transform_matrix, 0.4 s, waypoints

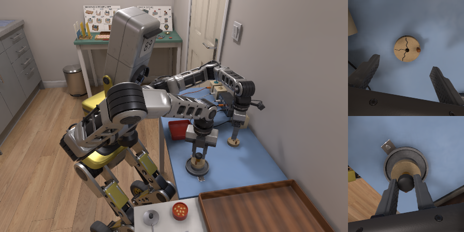R 356 59 76, 0 0 -100, 95 32 0, 26. L 418 282 77, 0 -1 -100, 33 -94 0, 86. Base. Camera 568 -480 663, -43 69 -58, 84 54 3
right matrix: -0.324 0.946 0.001 0.356 0.946 0.324 -0.003 0.059 -0.003 0.000 -1.000 0.076; gripper: 0.026
left matrix: 0.944 0.329 -0.004 0.418 0.329 -0.944 -0.006 0.282 -0.005 0.005 -1.000 0.077; gripper: 0.086
base: 0.000 0.000 0.000

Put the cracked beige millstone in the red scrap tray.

right matrix: -0.314 0.949 -0.004 0.355 0.949 0.314 -0.003 0.059 -0.002 -0.005 -1.000 0.083; gripper: 0.040
left matrix: 0.944 0.329 -0.004 0.421 0.329 -0.944 0.003 0.283 -0.003 -0.004 -1.000 0.070; gripper: 0.082
